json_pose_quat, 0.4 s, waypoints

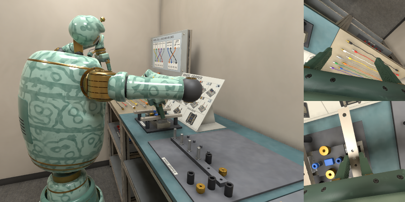R 452 -164 74, 29 -11 -95, -35 -94 0, 24. L 379 299 273, 21 0 -98, -1 100 0, 110. Base. Camera -214 -864 388, 63 74 -24, 76 -65 0
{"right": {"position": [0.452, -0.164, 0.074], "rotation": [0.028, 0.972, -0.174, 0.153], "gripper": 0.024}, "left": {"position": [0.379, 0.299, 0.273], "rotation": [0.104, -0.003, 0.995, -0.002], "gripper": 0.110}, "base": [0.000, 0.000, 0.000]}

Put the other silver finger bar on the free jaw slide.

{"right": {"position": [0.452, -0.164, 0.069], "gripper": 0.000}, "left": {"position": [0.378, 0.298, 0.273]}}
